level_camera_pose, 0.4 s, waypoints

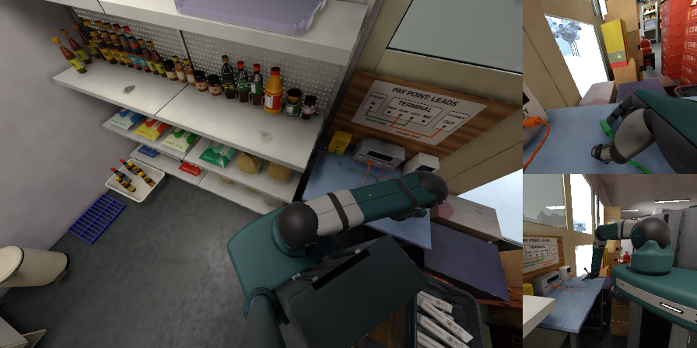R 777 851 331, 43 59 69, 83 4 -55, 27, tips 15 17 125, 15 76 126, 6 43 74. Base. Camera 867, 0 86 51, 100 0 0
R694713333543559569583504445027t500500500i500500500m500500500 B500500500

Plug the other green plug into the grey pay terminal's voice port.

R690713341541556572586502449028
